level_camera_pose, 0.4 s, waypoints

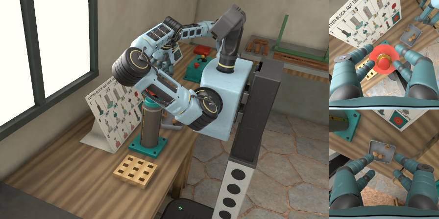R 75 673 1394, 0 100 0, -20 0 98, 38, tips 19 -27 131, 19 27 131, -19 27 131, -19 -27 131. L 15 533 1179, -21 91 37, 88 0 48, 40, tips 19 28 131, 19 -28 131, -19 -27 131, -19 27 131. Base. Camera 954, 6 53 85, 99 -11 0
R519668599500600500480500598038t500500500i500500500m500500500r500500500 L504633545479591537588500548040t500500500i500500500m500500500r500500500 B500500500

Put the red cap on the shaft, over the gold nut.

Rm500501499r500499500 L501627539483593532588499548038t500499500i500501500r500501501
